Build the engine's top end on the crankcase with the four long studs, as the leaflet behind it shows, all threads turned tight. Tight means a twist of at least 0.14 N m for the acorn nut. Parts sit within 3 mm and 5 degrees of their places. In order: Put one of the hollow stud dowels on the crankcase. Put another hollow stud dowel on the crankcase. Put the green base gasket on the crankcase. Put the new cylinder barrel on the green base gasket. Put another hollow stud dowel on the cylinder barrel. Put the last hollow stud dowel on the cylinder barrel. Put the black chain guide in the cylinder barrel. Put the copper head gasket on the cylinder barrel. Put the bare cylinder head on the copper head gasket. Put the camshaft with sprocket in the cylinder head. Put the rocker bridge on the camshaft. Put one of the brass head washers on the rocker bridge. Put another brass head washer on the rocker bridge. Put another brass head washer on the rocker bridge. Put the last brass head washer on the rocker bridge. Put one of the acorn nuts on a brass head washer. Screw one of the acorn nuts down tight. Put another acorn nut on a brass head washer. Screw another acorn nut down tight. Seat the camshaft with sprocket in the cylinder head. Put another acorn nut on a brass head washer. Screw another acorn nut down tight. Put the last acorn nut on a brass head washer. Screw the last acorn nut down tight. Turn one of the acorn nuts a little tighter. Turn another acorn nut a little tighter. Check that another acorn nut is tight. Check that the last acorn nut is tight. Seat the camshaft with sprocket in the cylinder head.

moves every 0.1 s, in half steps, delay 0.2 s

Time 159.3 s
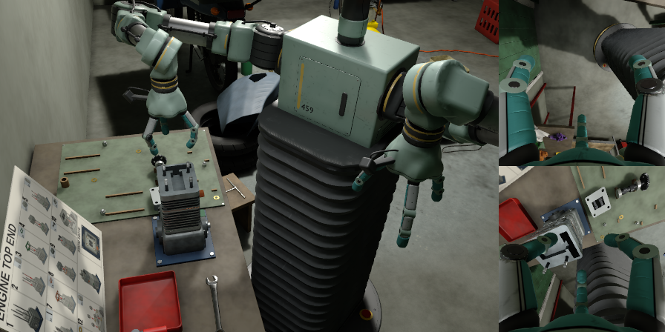C540 R455677490500600499561501579078t500451647i538522645m459524646e426628554 L570646404500600500422500563142t500582647i571459647m429459647e636610396

R468548597502456501500t500512489i490494495m510494491
R469552595500454500500t500512490i493496498m510495495
R468554593500454500500t500509494m508496498
R469560591500454500500
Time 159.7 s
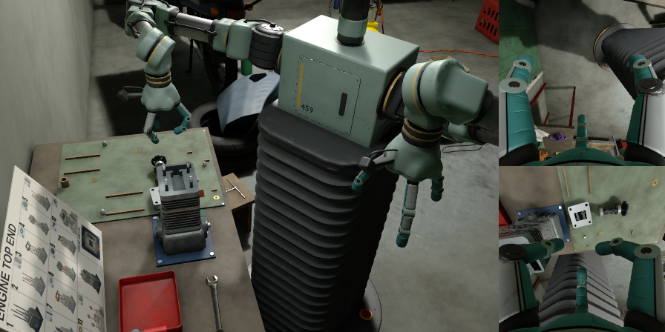C540 R448685508500600500538500593049t500464638i525515633m472516634e431633576 L570646404500600500422500563142t500582647i571459647m429459647e636610395

R471564588500456500500t500504499
R471570583500458500500t500500502m500499500
R474574578502460501500t500498501i493496497m506496497
R476580572502462501500t500503500i499500500m500499500
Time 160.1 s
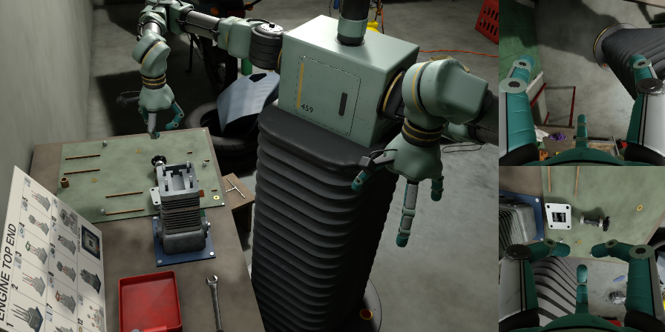C540 R442696525500600500510500599034t500473632i521512632m480512632e441639596 L570646404500600500422500563142t500582647i571459647m429459647e636610395

R479586562499466502500e537510539
R484584546499474502500e523508521
R490576532499482502500e509508508
R497556517m499501501
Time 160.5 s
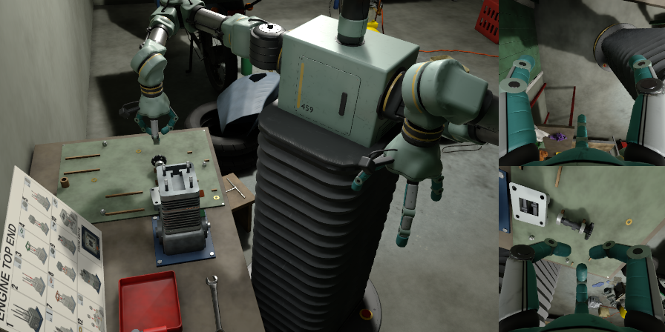C540 R437711538500600500486500599029t500475633i518511632m482510632e450640606 L570646404500600500422500563142t500582647i571459647m429459647e636610395

R499538509500496500500
R501520503
R502508501
hold
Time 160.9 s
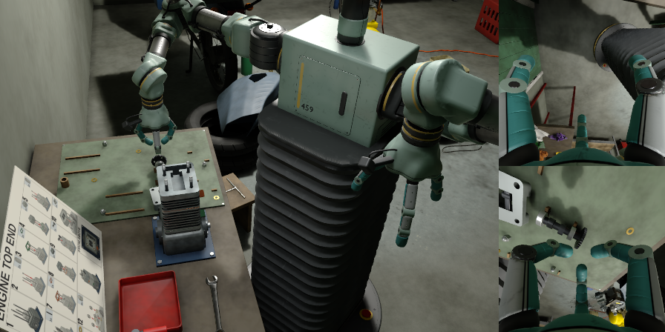C540 R435723542500600500478500598030t500477633i519512632m480511633e451641607 L570646404500600500422500563142t500582647i571459647m429459647e636610395

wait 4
R503496499
hold
R503496499
hold
hold
